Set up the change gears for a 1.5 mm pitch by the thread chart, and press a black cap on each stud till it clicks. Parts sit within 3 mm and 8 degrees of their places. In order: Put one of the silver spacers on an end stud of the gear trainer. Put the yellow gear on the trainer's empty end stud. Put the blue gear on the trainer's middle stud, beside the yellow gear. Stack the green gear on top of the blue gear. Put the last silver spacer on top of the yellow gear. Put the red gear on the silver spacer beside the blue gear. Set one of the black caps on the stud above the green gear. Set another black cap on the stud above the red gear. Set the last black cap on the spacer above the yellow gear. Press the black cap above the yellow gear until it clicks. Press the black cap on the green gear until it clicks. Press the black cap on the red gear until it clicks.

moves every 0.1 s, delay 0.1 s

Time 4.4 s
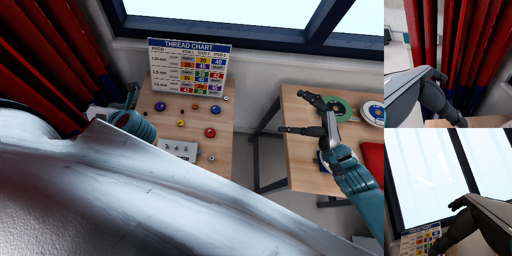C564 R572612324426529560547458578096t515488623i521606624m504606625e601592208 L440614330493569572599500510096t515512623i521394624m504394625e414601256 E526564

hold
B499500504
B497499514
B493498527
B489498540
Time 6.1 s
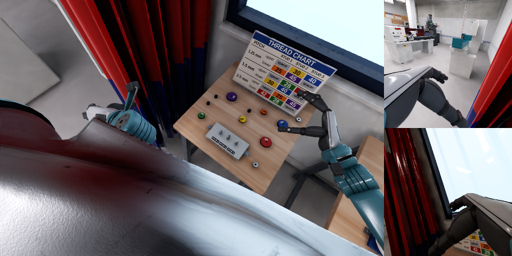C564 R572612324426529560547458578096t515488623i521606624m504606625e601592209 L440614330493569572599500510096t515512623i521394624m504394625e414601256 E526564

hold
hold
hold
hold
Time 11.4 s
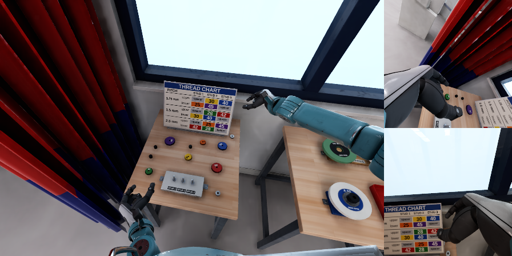C550 R560629403442573537553498585024t515519624i515574625m506543573e595568301 L461648318525522594590458486041t515492624i515415625m506456574e427609220 E496550

R507501510497504498500 L509506505503504498500
R502500503499502499500i500501500
R500500500 L500500500
hold
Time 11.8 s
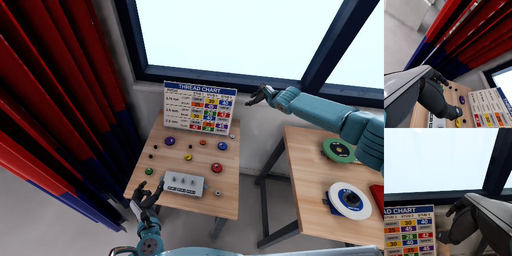C550 R563629407446575537557500582027t515517624i515576626m506543574e592567303 L464651320530517594588456480041t515492624i515415625m506456574e428610221 E496550

hold
hold
L502497503501501500500
L506491509504503499500
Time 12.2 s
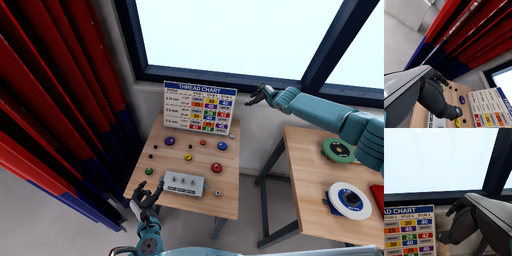C550 R563629407446576537557500582028t515517624i515576626m506543574e592567303 L465650321531517594588457479041t515492624i515415625m506456574e428610222 E496550

L512483517509507498500e500501508
L520475524514512498500e501502511
L528466529517516498500e501502516
L536460530519520498500e500502521
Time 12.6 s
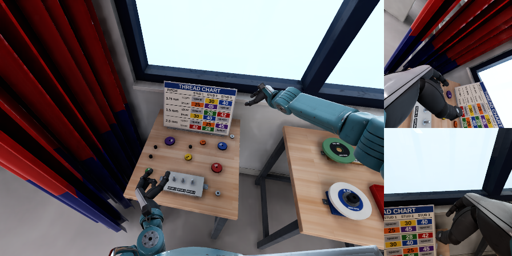C550 R563629407446576537557500582028t515517624i515576626m506543574e592567303 L473639330546499589581460458041t515492624i515415625m506456574e428611226 E496550

L543457528520525499500e500501524
L549458524519529501500e499501527
L553462519516532505500e499500530
L554471513512533509500e499498533
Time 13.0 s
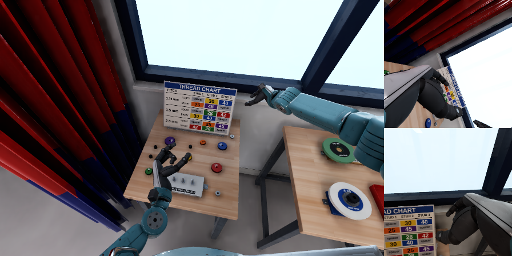C550 R563629407446576537557500582028t515517624i515576626m506543574e592567303 L498619340581479555552480417041t515492624i515415625m506456574e429611238 E496550

L551483509507533514500e498496535
L544497509502530520500e498494536
L533509511498525525500e499493536
L520518516495519528500e500491535
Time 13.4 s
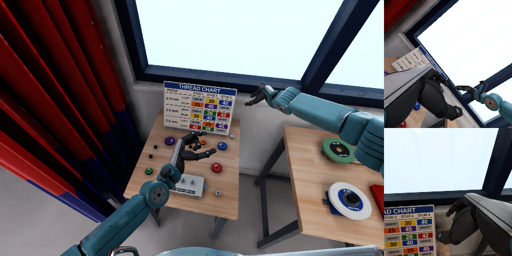C550 R563629407446576537557500582028t515517624i515576626m506543574e592567303 L515618341598499521521492403041t515492624i515415625m506456574e428609252 E496550

L505525525492511532500e500489536
L490523531492503532500e500487534
L477520534493496531500e500487529
L468514537494490529500e501488526
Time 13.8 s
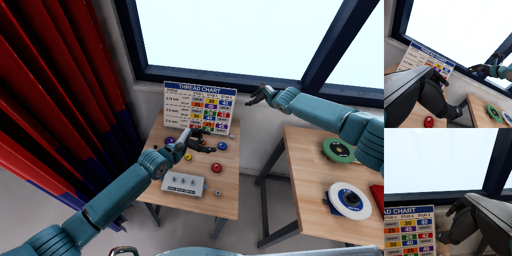C550 R563629407446576537557500582028t515517624i515576626m506543574e592567303 L512630353589545512519490402041t515492624i515415625m506456574e428604267 E496550

L463506537496486525500e501488523
L462500534498485521500e501489520
L464495529499485517500e501490516
L470493523500487513500e501492513
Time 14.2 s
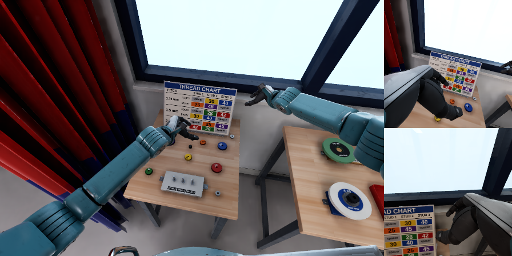C550 R563629407446576537557500582028t515517624i515576626m506543574e592567303 L493631370564572528544496410041t515492624i515415625m506456574e429599275 E496550

L478492517501490509500e501494509
L487496509501494505500e501497505
L495498504501497502500
hold
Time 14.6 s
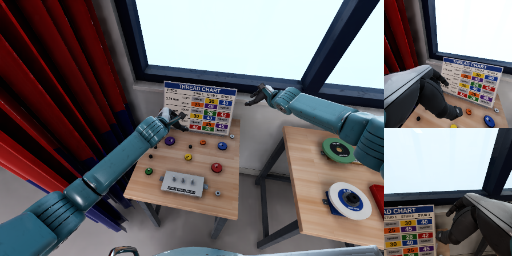C550 R563629407446576537557500582028t515517624i515576626m506543574e592567303 L488629374557575533551500414041t515492624i515415625m506456574e429597278 E496550

hold
hold
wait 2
R500502500 L500502500
R500507500e500509499 L500507500e499506500
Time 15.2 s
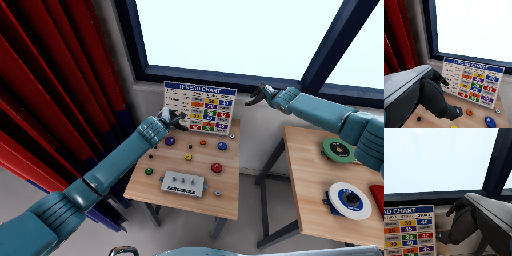C550 R563630407446575537557500582028t515517624i515576626m506543574e592567303 L488630374557575533551500414041t515492624i515415625m506456574e429597278 E496550

R500512500e501519497 L500512500e499513501
R500517500e501526496 L500516500e499518501
R501520500e500528497 L500519500e500520501
R500525500e498530497 L500524500e500522500
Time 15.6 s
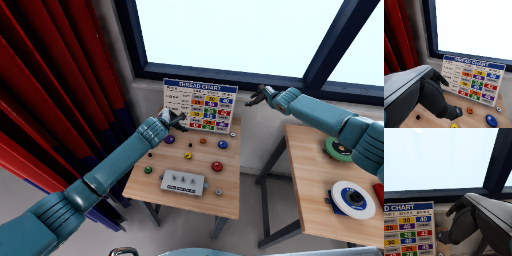C550 R563630406446576537557500582028t515517624i515576626m506543574e592570301 L488630373557575533551500414041t515492624i515415625m506456574e429597277 E496550

R499526500e496532498 L500527500e501523500
R499524500e498529498 L500524500e500522500
R500521500e500526499 L500521500e500521501
R501518500e502524499 L500518500e499521501
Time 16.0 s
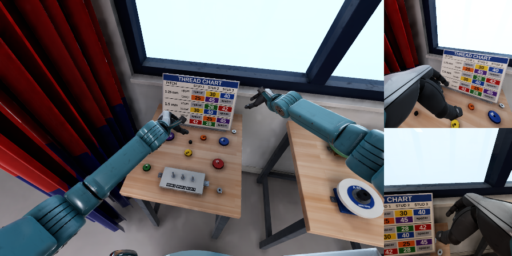C550 R563632404446576537557500582028t515517624i515576626m506543574e591573299 L488632372557575533551500414041t515492624i515415625m506456574e429597276 E496550

R500520500e501525499 L500519500e499522501
R500522500e500526499 L500521500e499522501
R499521500e500526499 L500521500499500500500e499522501
R500519500e502525499 L500519500e499522501
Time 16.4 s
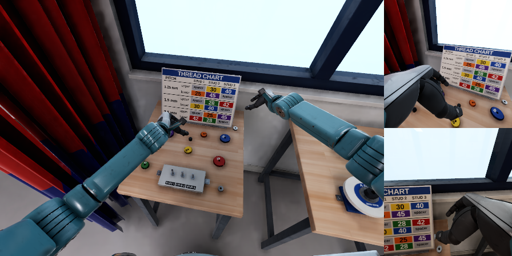C550 R563632403446576537557500582028t515517624i515576626m506543574e592575296 L488632370557576533551499414041t515492624i515415625m506456574e429598274 E496550

R501520500499500500500e501526499 L500520500e499523501
R500520500e501526499 L500521500e499523501
R499522500e501526499 L500522500e499523501
R500521500e502526499 L500520500e498523501
